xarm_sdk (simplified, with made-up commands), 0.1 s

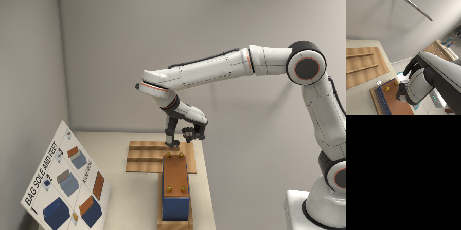R 552 -94 174, 1 -1 -100, -71 -70 0, 15, tips 24 41 156, 24 92 158, 9 62 106, -14 56 92, -30 56 83. Base. Camera 431 1058 862, 12 -89 -45, -99 -16 4
arm.set_servo_cartesian([551.8, -94.2, 174.3, -180.0, -0.6, -45.2])
arm.set_gripper_position(92)
arm.move_thumb(24.3, 40.9, 155.9)
arm.move_index(24.4, 92.3, 158.0)
arm.move_middle(9.0, 61.7, 106.1)
arm.move_ring(-13.7, 56.1, 92.0)
arm.move_little(-30.4, 56.2, 83.5)
base.move(0.0, 0.0, 0.0)

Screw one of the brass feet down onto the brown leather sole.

arm.set_servo_cartesian([551.7, -94.2, 174.2, -180.0, -0.6, -45.2])
arm.set_gripper_position(415)
arm.move_thumb(25.3, 0.9, 177.9)
arm.move_index(25.4, 134.3, 179.0)
arm.move_middle(6.0, 91.7, 165.1)
arm.move_ring(-13.6, 56.3, 92.2)
arm.move_little(-30.1, 56.2, 83.2)
base.move(-0.2, 0.0, 0.0)
